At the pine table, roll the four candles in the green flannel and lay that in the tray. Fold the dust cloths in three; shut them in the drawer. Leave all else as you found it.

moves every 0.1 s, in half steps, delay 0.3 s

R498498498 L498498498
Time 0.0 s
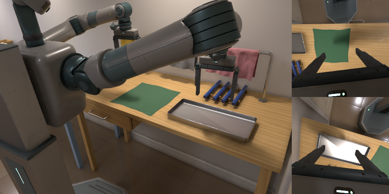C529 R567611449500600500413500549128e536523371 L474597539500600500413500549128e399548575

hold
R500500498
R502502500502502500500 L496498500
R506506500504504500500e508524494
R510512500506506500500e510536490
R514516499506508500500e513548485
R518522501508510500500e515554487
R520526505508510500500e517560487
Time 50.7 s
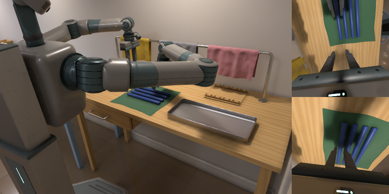C529 R508643545473594520440500420028e555583452 L474619574500600500440500420044e389554581

R552492498485500479500 L554566493
R562498497483500475500 L556570493
R566504497481500475500 L556570493
R564506497481500475500 L552570492
R556510497483500477500 L548566492
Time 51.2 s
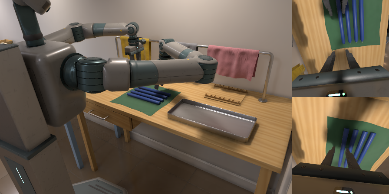C529 R514642545481597514440500420044e554581454 L482628573500600500440500420044e395558578

R546510498485500479500 L538558494
R532512498489500484500 L526544497
R520516497494500490500 L514534497
R508520498e496502508 L506528498
R502526498 L502528498
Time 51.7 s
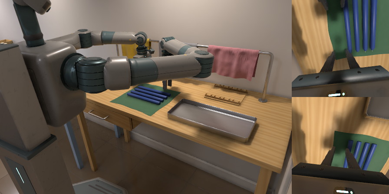C529 R527644544497600502440499420044e553577461 L492642572500600499440500420044e406567572

R498528500 L498530498
R498526500 L498528500
R498522500 L498522500
R498514500 L498514500
hold
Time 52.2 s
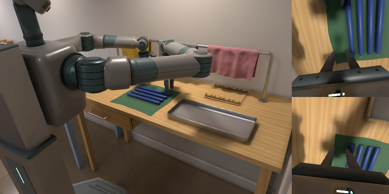C529 R529649544499600500440500420044e552578462 L494649572500600500440500420044e408571571

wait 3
R496502498 L496500498
hold
hold
L498500500
hold
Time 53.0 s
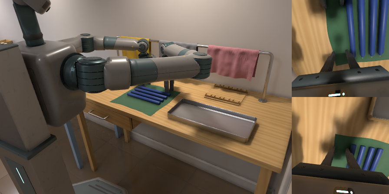C529 R529652544500600500440500420044e552580462 L494652572501600500440500420044e409573570

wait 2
R498502498500500500497 L498500500500500500497
R496502498500500500496
hold
R498502498498500500497 L498500498500500500497
hold
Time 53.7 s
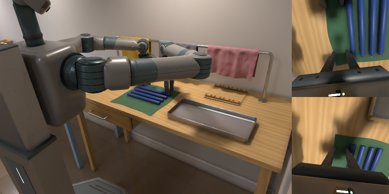C529 R529652544500600500440500420040e552580462 L494652572501600500440500420041e409573570

R498502500500500500497 L496500498500500500497
R498502498500500500500
R498502498500500500497 L498500500500500500497
L498500500
R498502498500500500497 L498500500500500500497
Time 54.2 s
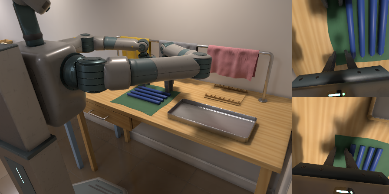C529 R529652544500600500440500420035e552580462 L494652572501600500440500420035e409573570

hold
R498502498500500500497 L498500498500500500497
hold
R498502498498500500497 L498500498500500500497
hold
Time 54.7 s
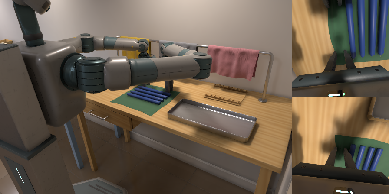C529 R529652544500600501440500420026e552580462 L494652572500600500440500420027e409573570

R498502500500500500497 L496500500500500500497
R498502498500500500500
R498502498500500500497 L496500500500500500497
hold
R498502498500500500497 L498500500500500500497
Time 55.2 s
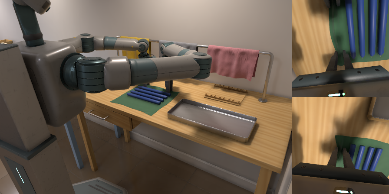C529 R529652544500600500440500420021e552580462 L494652572500600500440500420021e409573570

hold
R498502498500500500497 L498500500500500500497
hold
R498502498498500500497 L498500498500500500497
hold
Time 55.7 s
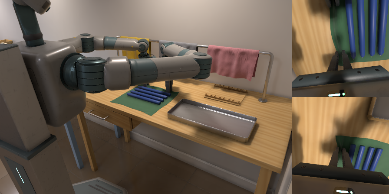C529 R529652544500600501440500420012e552580462 L494652572500600500440500420012e409573570

R498502498500500500497 L498500498500500500497
R498502498500500500500
hold
hold
hold
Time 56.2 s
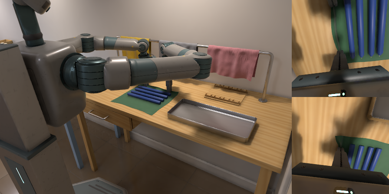C529 R529652544500600500440500420003e552580462 L494652572500600500440500420003e409573570

R496496498502500498497 L496494498502500498497
R496488496504500496500 L494486494504500496500
R494476492508500494500 L490474490508500494500
R492464490512500491505 L487464487512500491505
R487460487514500489500 L485460485514500489500
R487462485516500489500 L485462483516500489500
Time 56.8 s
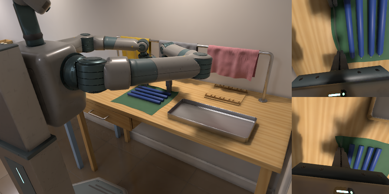C529 R529652544501600501440501420002e552580462 L494651571501600501440502420002e408573571

R483468481515500487500 L483468479515498487500
R483472477515500487500 L479472477515500487500
R479476473517500487500 L477478473515500487500
R477480471517500487500 L475482471515500487500
R474484469517500487500 L474484469517500487500
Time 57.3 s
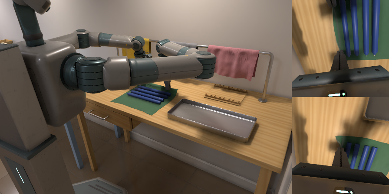C529 R527645542508599511441513421003e554577456 L491644568508599511440514421002e402567575

R474486469517500487500 L476484469517500487500
R474486469517500487500 L474486469517500487500
R477486471515500487500 L475488471515500487500
R479488475514500489500 L479488475514500489500
R483490481510500492500 L483490481512500491500
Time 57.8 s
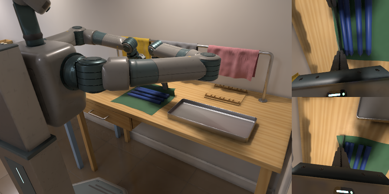C529 R523641536517596523443529423003e556576449 L487640562518596523442529424002e397563578

R489494486 L489492488
R494496492504500498500
hold
hold
hold
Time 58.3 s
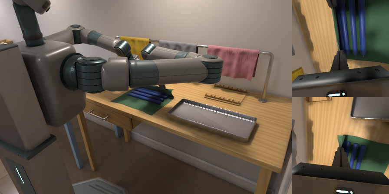C529 R519639531524592532445540427003e557577445 L483639558525592532445540427002e395561579

hold
Re500496502
L496500498
R498498500
Re498492504 Le502498500
R498500500e498488504 Le504494500
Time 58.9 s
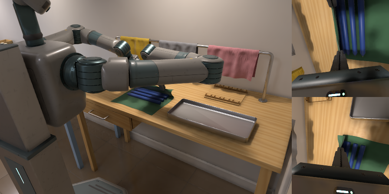C529 R519639531524591533445541427003e557577444 L483638558525591532445540427002e395561579

Re498484502 L498498500e506488500
Re496484502 Le506490498
Re496482500 Le504490498
Re496480500 Le504490498
Re496480500 Le504488498
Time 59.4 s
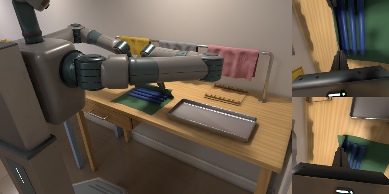C529 R519639531524591533445540427003e557575444 L483639557525591532445540427002e395560579

Re496480500 Le504486498
Re496478500 L498500498e504486496
Re494478502 Le504486496
Re494478502 Le504486496
Re494480502 Le504488496
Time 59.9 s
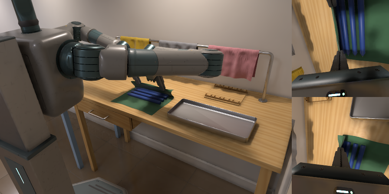C529 R519639531524591533445540427003e557571444 L483639558524591532445540427002e396557578

Re494480502 Le504488496
Re494480502 Le504488496
Re494480502 Le502488494
Re494478502 Le502486494
R498496498e492478502 Le502486494
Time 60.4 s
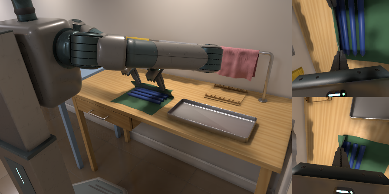C529 R519639531524591533445540427003e556566444 L483639557524591532445540427002e396553577

Re492476502 Le504484492
Re492476502 L498496500e504484492
Re494480504 Le502488494
Re496486504 Le502492496
Re496492504 Le502496498
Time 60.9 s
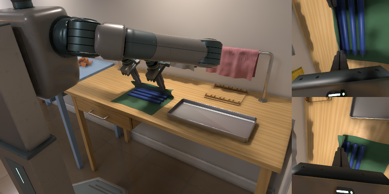C529 R519639531524591533445540427003e555561444 L483639557525591532445540427002e397550576

hold
hold
hold
hold
R494496494502500498500 L494496494502500498500
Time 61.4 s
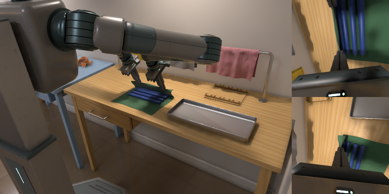C529 R519639531524591533445541427003e554558444 L483639558525591532445540427002e397548576

R492496490504500496500 L490498490506500496500
R485500483508500494500 L483500483508500494500
R481500477510500492500 L481502477512500493500
R479502473512500491500 L479500475512500491500
R479500473512500491500 L479500473512500491500
R479502473512500491500 L477500473512500491500
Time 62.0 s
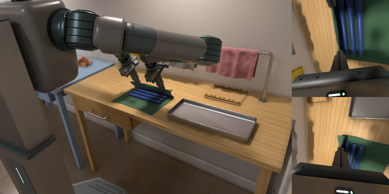C529 R518639529526590535446544428003e554559443 L482639556527590535446544428002e397549576

R477502473512500489500 L477502473512500491500
R477502473512500489500 L477504473512500491500
R477502473512500489500 L479504473512498491500
R479502473512502491500 L479504473512498491500
R479504473512500491500 L479504473512500491500
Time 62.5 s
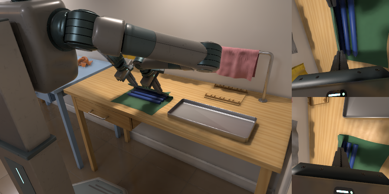C529 R513640524531585542449553432003e553563439 L478640550532585542449553432002e397552575

R477504473512500491500 L477504473512500491500
R477504473512500491500 L477504473512500491500
R477504473510500492500 L477504473512500491500
R479506473510500492500 L477506473512500491500
R479506473510500492500 L477506473512500491500
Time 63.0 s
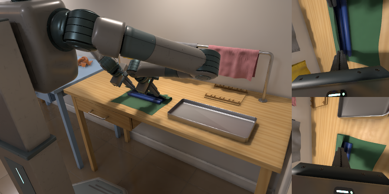C529 R509641518537579549453561437003e551569436 L474641545537579549452561437002e398557573

R479506473512500491500 L479506473510500492500
R481502477510500494500 L481504477510498494500
R485502481508500494500 L485502483508500496500
R489500488 L490500490
L494500494502500498500
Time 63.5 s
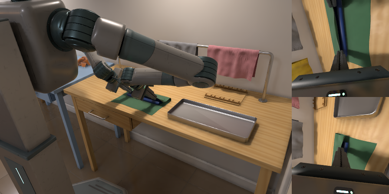C529 R506642513540574554456568441003e549575434 L470642540541573554456568441002e399563570

hold
hold
L498498500
hold
hold
